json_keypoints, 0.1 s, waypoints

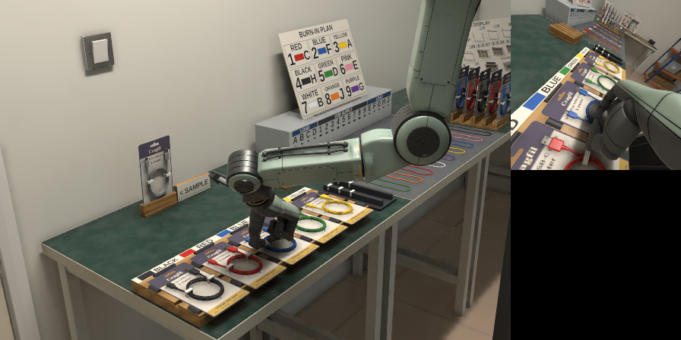R 447 19 16, 16 2 -99, -27 -96 -6, 5, tips 22 38 130, 24 68 131, 8 54 76, -13 52 68. Base. Camera -150 1061 679, 48 -80 -37, -87 -50 -4
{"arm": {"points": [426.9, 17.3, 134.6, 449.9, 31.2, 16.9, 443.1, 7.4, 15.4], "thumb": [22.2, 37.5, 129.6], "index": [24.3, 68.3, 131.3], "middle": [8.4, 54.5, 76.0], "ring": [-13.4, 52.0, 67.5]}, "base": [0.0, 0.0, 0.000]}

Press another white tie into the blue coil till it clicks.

{"arm": {"points": [427.0, 17.1, 134.3, 450.4, 32.7, 16.8, 442.8, 5.9, 15.1], "thumb": [22.1, 35.3, 129.6], "index": [24.3, 70.5, 131.5], "ring": [-13.3, 52.1, 67.6]}, "base": [0.2, 0.0, 0.000]}
